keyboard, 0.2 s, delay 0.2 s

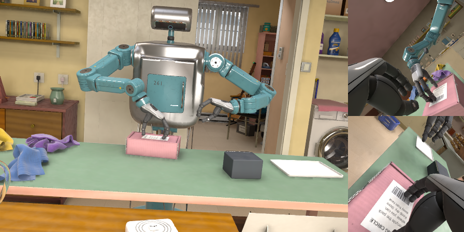R -58 373 1551, -4 100 0, 99 4 -14, 76, tips 15 1 124, 22 93 125, 3 92 125. L 146 287 1586, -69 71 -17, 69 71 17, 20, tips 15 -29 124, 21 -64 125, 4 -64 126. Base. Camera 460, 1 18 98, 100 -8 0

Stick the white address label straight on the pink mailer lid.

R> d3 r4 w26
